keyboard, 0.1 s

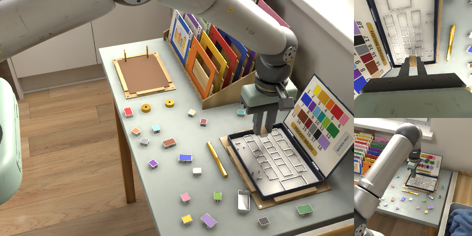R 199 670 706, 1 100 0, -97 1 -26, 18. Base. Camera 726, 0 67 74, 100 0 0

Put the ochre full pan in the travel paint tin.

> d14 s3 x2
